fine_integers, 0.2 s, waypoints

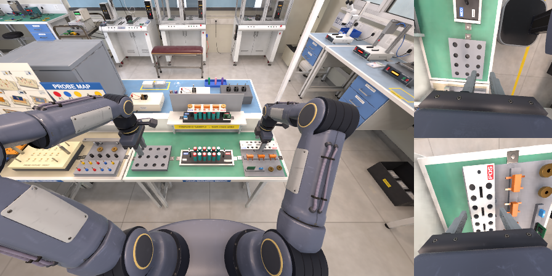R 563 -290 43, 0 0 -100, -100 0 0, 76. L 418 272 186, 0 0 -100, -100 0 0, 30. Base. Head 0 50. Camera 51 0 696, 64 0 -77, 0 -100 0
56320,-29018,4303,22233,-22176,-28,7574,41793,27176,18637,22186,-22217,13,2984,0,0,0,-8,8711

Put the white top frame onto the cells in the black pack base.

56320,-29018,3903,22225,-22267,7,7574,41786,27238,18570,22170,-22186,55,2984,-50,51,1,-165,8709
